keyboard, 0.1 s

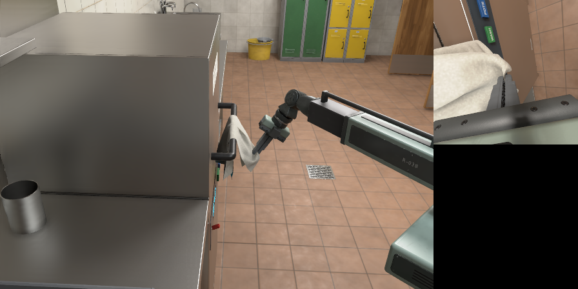R 160 751 1349, -52 85 2, 85 52 -5, 3. Camera 1654, 0 47 88, 100 -1 0

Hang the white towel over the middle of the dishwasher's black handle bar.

> a5 f4 l2
